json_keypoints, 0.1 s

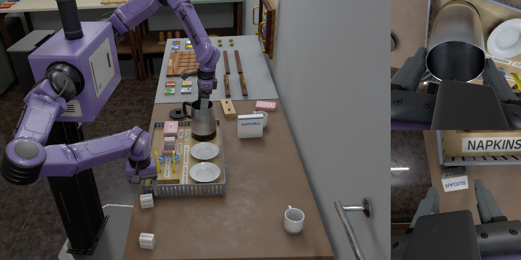R 317 -286 66, 0 0 -100, 96 29 0, 56. L 464 117 173, -13 -3 -99, 21 -98 0, 87. Base. Camera 651 -1191 937, -14 82 -56, 99 13 -5
{"right": {"points": [316.5, -285.6, 186.0, 280.6, -296.6, 65.9, 353.1, -274.7, 66.1]}, "left": {"points": [480.0, 120.0, 292.3, 475.0, 64.1, 173.5, 452.7, 169.0, 173.4]}, "base": [0.0, 0.0, 0.000]}

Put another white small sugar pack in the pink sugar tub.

{"right": {"points": [316.1, -285.2, 168.2, 280.2, -295.8, 48.1, 352.9, -274.7, 48.3]}, "left": {"points": [481.4, 119.3, 280.0, 475.1, 69.0, 161.2, 455.2, 162.9, 161.2]}, "base": [0.2, 0.0, 0.000]}
